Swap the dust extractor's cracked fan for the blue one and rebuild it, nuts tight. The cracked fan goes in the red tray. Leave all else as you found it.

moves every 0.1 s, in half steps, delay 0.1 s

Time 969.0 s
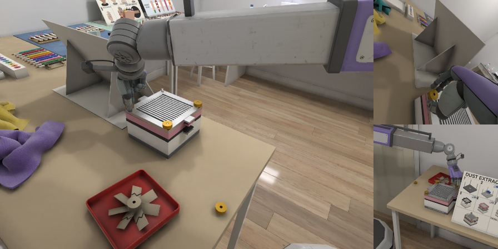C535 R462583392501600500467500594028t515526621i525568623m506569622r492528567l483530558e496528359

R503498501499396503500
R504498502499398503500l499502507
R504498502498398504500r500501503
R502498503497398502500r500501503l500501505
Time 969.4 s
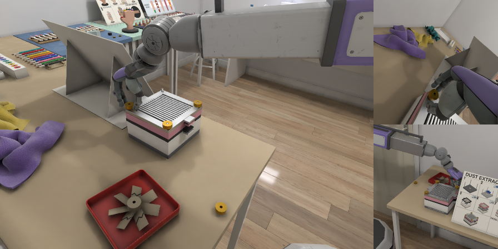C535 R463583392501600501412501547031t515524622i524570622m506570622r491530574l482531566e510528370

R502498503497398502500r500501503
R501498502497396502500
R501498502497402502500l500500502
R501498502497438502500
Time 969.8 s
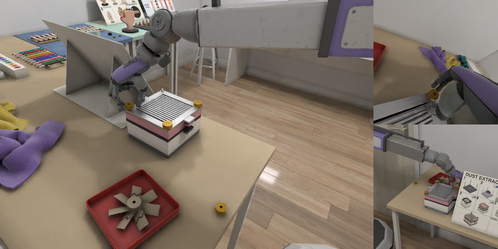C535 R463583392501600501403501474031t515524622i524570622m506570622r491531578l482532570e511529388

R503498501497476502500
hold
hold
Rt500501500i500501500l501501500
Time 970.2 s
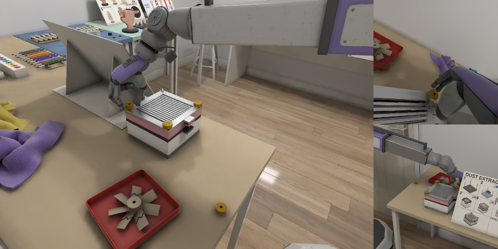C535 R463583393500600500410500457031t515524622i524570622m506570622r491531578l481532571e508529395

Rt500505500i500498500m501496500
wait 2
Rt500504500i500498500m500496500
Rt500499500m500496500
Ri500498500
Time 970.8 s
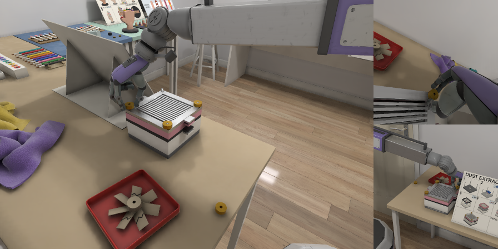C535 R463583393500600500410500457023t515529622i524568622m507565622r491531578l482532570e508529395

Rm500501500
Ri500498500
hold
Ri500498500
Ri500498500
Ri500498500
Ri500498500
Ri500497500
Rt501501500i500501500
